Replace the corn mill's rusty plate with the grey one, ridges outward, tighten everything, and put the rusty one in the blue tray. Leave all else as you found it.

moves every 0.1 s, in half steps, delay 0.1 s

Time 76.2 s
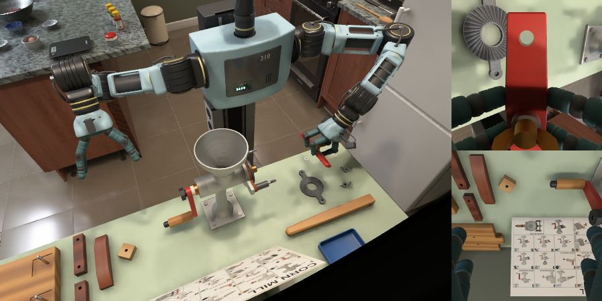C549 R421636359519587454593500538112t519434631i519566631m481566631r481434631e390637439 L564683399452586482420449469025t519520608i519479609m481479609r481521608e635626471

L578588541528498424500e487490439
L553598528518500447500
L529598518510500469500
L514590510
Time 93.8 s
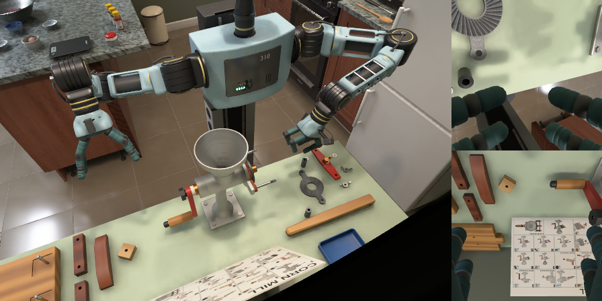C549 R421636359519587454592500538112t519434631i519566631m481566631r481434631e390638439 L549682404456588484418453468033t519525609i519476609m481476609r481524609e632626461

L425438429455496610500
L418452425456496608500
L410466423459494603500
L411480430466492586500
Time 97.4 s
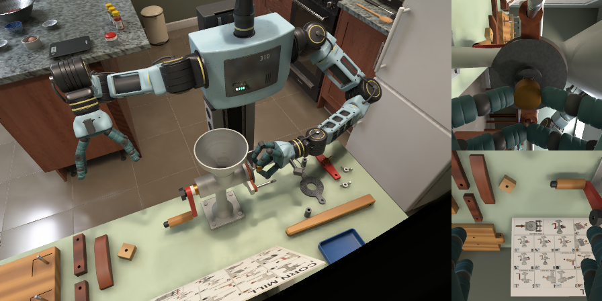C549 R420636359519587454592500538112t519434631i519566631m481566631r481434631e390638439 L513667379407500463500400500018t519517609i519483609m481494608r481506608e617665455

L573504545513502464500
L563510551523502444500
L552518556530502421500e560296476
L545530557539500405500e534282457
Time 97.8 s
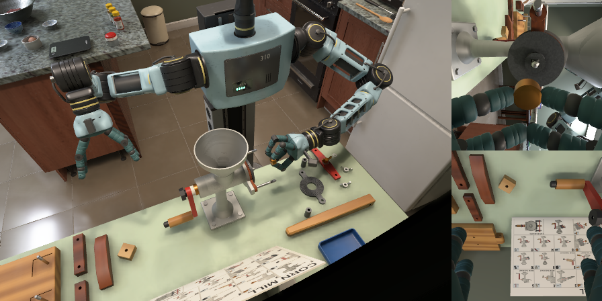C549 R421636359519587454593500538112t519434631i519566631m481566631r481434631e390638439 L523668384407511464490401496018t519517609i519483609m481494608r481506608e627653461

L540544555542500393500
L536560553543498387500
L533570550542496385500
L531574547540496384500
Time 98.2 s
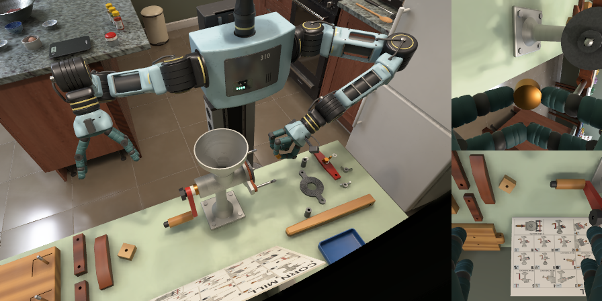C549 R421636359519587454593500538112t519434631i519566631m481566631r481434631e390637439 L529676395428564475440423476018t519517609i519483609m481494608r481506608e629623453

L527578546537498388500e374404369
L524582543534498397500e359432373
L518594535527500420500e370472393
L512602526518500445500e396508416
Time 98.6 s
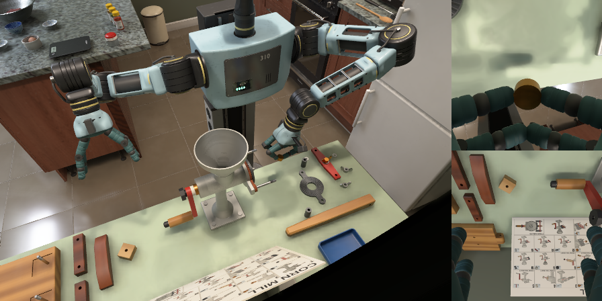C549 R421636359519587454593500538112t519434631i519566631m481566631r481434631e390638439 L534689402476597492410474464018t519517609i519483609m481494608r481506608e614608434

L506602516510500469500e428532440
L506594510
L503572505
L501548504t500498499i500503498m500502499r500498499
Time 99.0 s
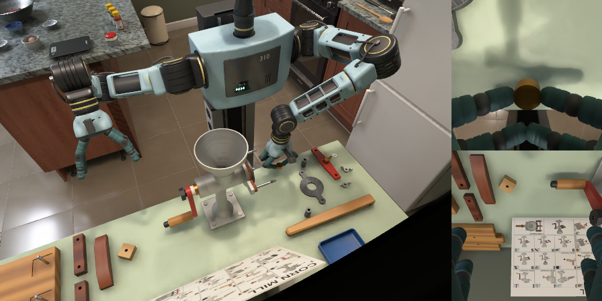C549 R420636359519587454593500538112t519434631i519566631m481566631r481434631e390638438 L536705405499600500407499463018t519517609i519483609m481494608r481506608e600611423

Lt500499500i500501500m500501500r500499500
Lt500501500i500499500m500499500r500501500
L501502502t500503500i500497500m500497500r500503500
Lt500505500i500495500m500495500r500505500
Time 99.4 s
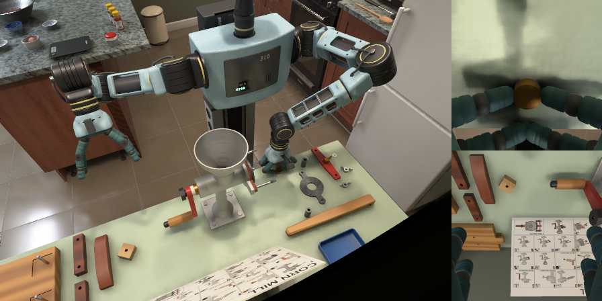C549 R421636359519587454593500538112t519434631i519566631m481566631r481434631e390638439 L536711405500600500407500463019t519518609i519483609m481493609r481507608e599614421

Lt500509501i500491501m500484500r500516500
Lt500509502i500493501
Lt500507502i500494501r500511500
Lt500505502m500495500
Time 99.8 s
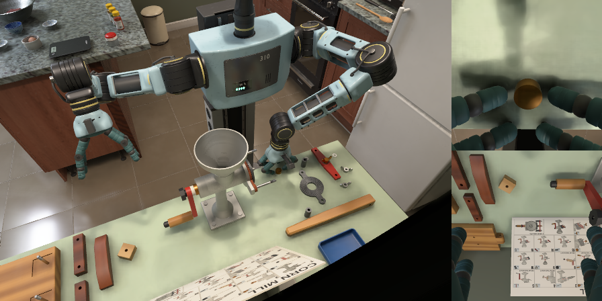C549 R421636359519587454593500538112t519434631i519566631m481566631r481434631e390638439 L536711405500600500407500463033t519525609i519476609m481481609r481519609e599614421

Li500497501
Lt500502500i500499500
Lt500498499i500503499m500502499r500497499
Lt500497498i500505498m500504498r500496498
Lt500497499m500504498r500496498
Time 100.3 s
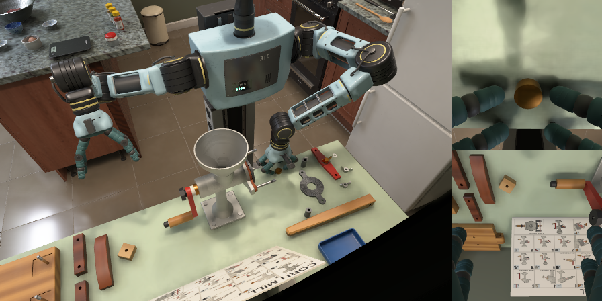C549 R420636359519587454593500538112t519434631i519566631m481566631r481434631e390638439 L536711405500600500407500463035t519525610i519475610m481477609r481523609e599614421

Lt500497499i500504498r500498499
Lt500501501i500498501m500497502r500504502
Li500497501m500496502r500504502
L501496502t500503501i500496502m500495502r500505502
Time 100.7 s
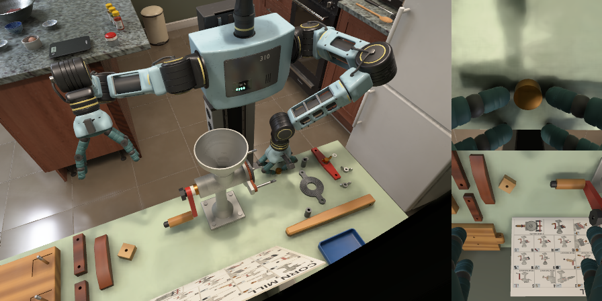C549 R421636359519587454593500538112t519434631i519566631m481566631r481434631e390638438 L536711405500600500407500463028t519523609i519478608m481479608r481522608e599614421

L501484502
L500466502
L500438500500500502500i500499500
L500416498496500507500
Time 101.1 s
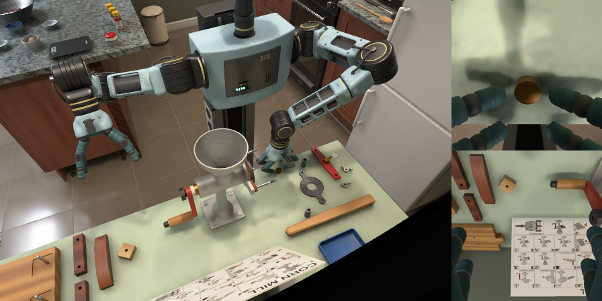C549 R420636359519587454593500538112t519434631i519566631m481566631r481434631e390638439 L536708405500600500407500463034t519525610i519475610m481475609r481525609e599613421

L503402488490500524500
L503398480482500545500t500503503i500497503m500497503r500503503
L505402466474500570500t500515515i500483518m500483518r500517518
L503408455467500589500t500521520i500477521m500477521r500523521e634540631
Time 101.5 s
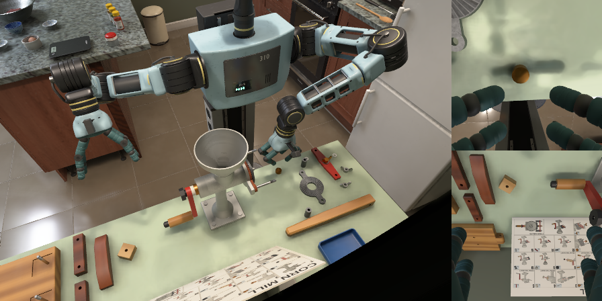C549 R420636359519587454592500538112t519434631i519566631m481566631r481434631e390638439 L536695404490599496408489463035t519526610i519474610m481474610r481526610e607608428

L503412449462502600500
L502414445459500605500i500489507m500489507r500511507
L500418442456500607500t500505502i500495502m500495502
L499426440456498608500
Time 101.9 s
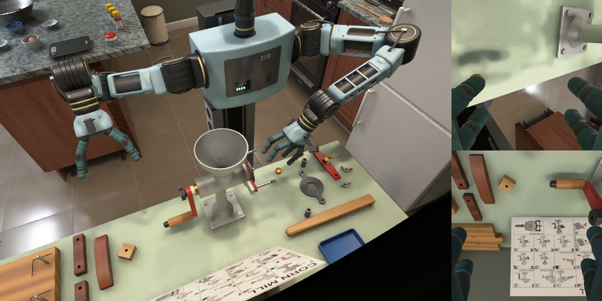C549 R421636359519587454592500538112t519434631i519566631m481566631r481434631e390638439 L534681396445581481424442470079t519547630i519452631m481452630r481548630e626616448

L493442436456496607500r500501500
L492460436457494603500
L492476442463492588500
L493486455472492571500
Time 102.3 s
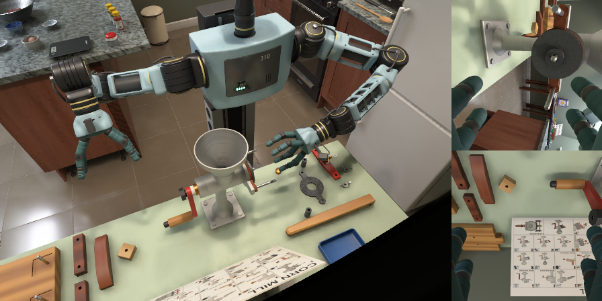C549 R421636359519587454593500538112t519434631i519566631m481566631r481434631e390638439 L531669386409528468474404490084t519550631i519450631m481450631r481550631e631640460

L497492472482492547500
hold
hold
hold
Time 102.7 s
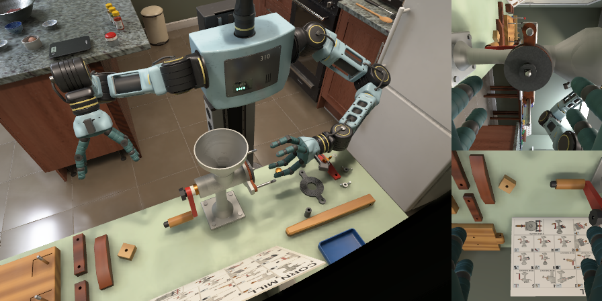C549 R420636359519587454593500538112t519434631i519566631m481566631r481434631e390638439 L530667381407502464498400499084t519550631i519450631m481450631r481550631e625659464

hold
hold
hold
Lt500502501i500498501m500498501r500502501
Lt500508501i500492501m500492501r500508501
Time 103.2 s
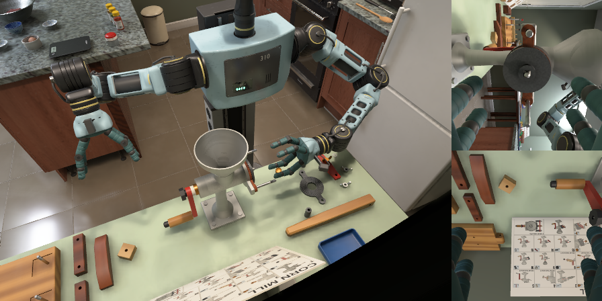C549 R421636359519587454593500538112t519434631i519566631m481566631r481434631e390638439 L530667381407501463500400500084t519550631i519450631m481450631r481550631e624660464

Lt500512500i500488500m500488500r500512500
Lt500512500i500487500m500487500r500513500
Li500491499r500509499
Lt500504500
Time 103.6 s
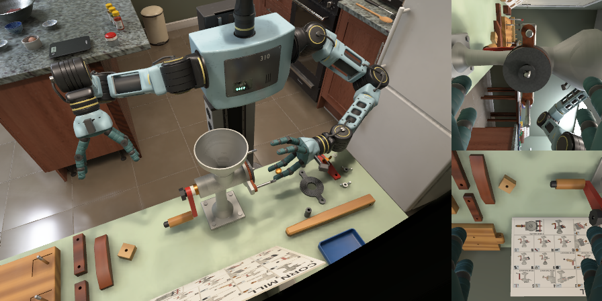C549 R421636359519587454593500538112t519434631i519566631m481566631r481434631e390638439 L530667381407500463500400500111t519564631i519437632m481437631r481563632e624660464

hold
hold
L488500497t500494500i500506500m500506500r500494500
L472500489498500501500t500488500i500512500m500512500r500488500
L453502482t500489500i500512500r500488500
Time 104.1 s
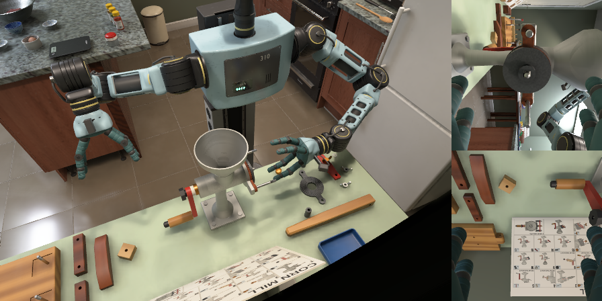C549 R421636359519587454593500538112t519434631i519566631m481566631r481434631e390638439 L530667380407500463500400500109t519562632i519437631m481437632r481563631e624660464

L439502478t500490499i500510499m500510499r500490499
L434500477t500498500i500504501m500503500r500496501
L434500477t500493500i500512501m500511501r500488501
L438498478t500498500i500504500m500503500r500496500
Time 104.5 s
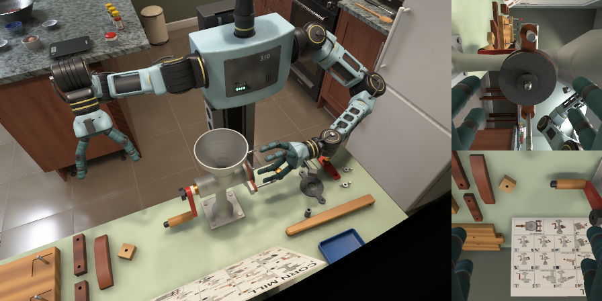C549 R420636359519587454593500538112t519434631i519566631m481566631r481434631e390638439 L520667376407499463500400501087t519552631i519448632m481448632r481551631e620663457

L443500479t500492500i500511500m500511500r500489500
L456498485t500501500i500496499m500498499r500504499
L471498491
L484498498
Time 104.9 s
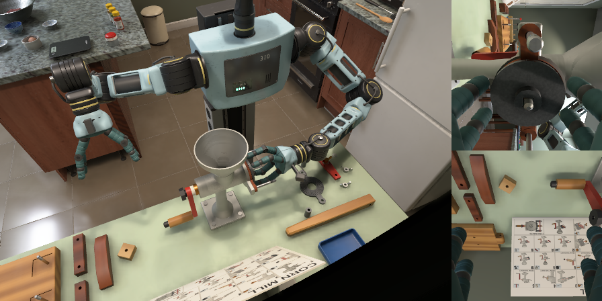C549 R420636359519587454593500538112t519434631i519566631m481566631r481434631e390638439 L512667373407499463500400500077t519547631i519454632m481454632r481546632e615664450

hold
hold
Lt500496500i500505500m500505500r500495500
Lm500505500
Lt500496500i500505500m500505500r500495500
